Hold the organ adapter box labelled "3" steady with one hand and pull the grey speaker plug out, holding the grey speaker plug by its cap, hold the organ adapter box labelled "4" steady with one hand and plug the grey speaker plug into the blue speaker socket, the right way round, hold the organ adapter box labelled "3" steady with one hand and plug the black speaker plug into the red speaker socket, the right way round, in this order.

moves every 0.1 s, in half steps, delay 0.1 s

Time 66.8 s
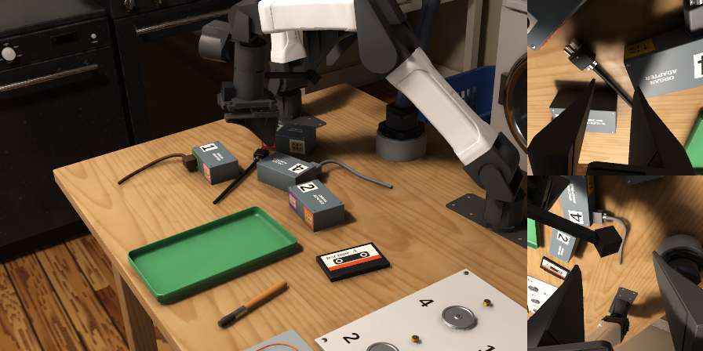C529 R522620570498596471547527584075 L491652562490599504528507404041

R483560513522502525500 L484506523509456489500
R478566521525502525500 L489510522509456489500
R474572527528502527500 L492512521507456488500
R472574530529504525500 L496514526508456486500
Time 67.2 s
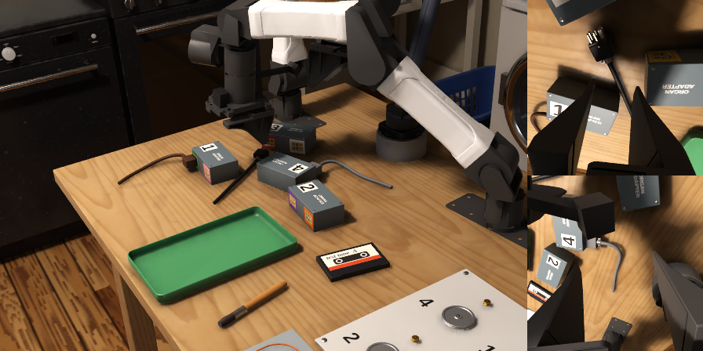C529 R520632573482597486543520588075 L487653566494599508558510419041

R471572532528504524500 L498514527508458486500
R473568528526504523500 L499514525508458484500
R474562527524504522500 L503514523507460485500
R476556523524504519500 L505510522507464485500
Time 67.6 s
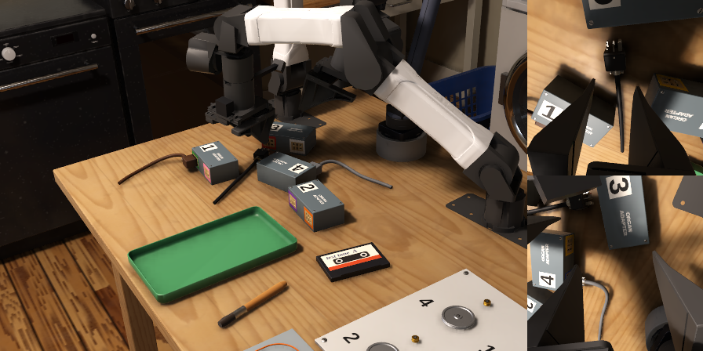C529 R515643578469595503542511590075 L487655570500599512575508435041

R479548520520502517500 L508506521506468487500
R483540516515502514500 L506500520505474489500
R488530512510502511500 L507498516502480492500
R492518505506502506500 L505498510
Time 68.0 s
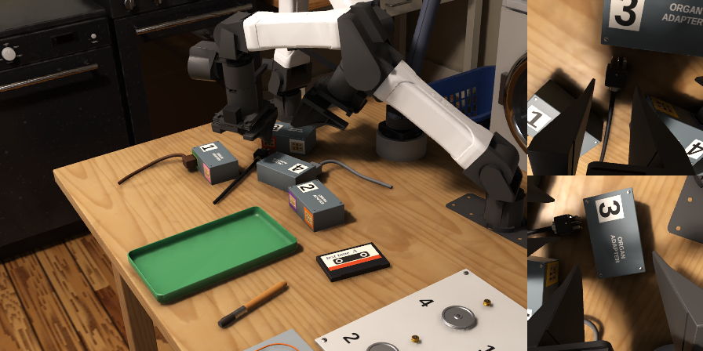C529 R511653583459589517543502590075 L488657574506599516589502454041

L504498505
R498504499
hold
L499498502503498499500
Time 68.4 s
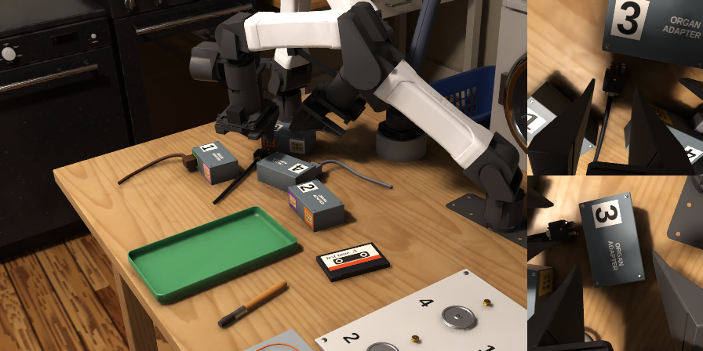C529 R511655583457588519543501590075 L489657575506599516590501456041

L497506501
L496516500504500498500
L493524496
L494530494
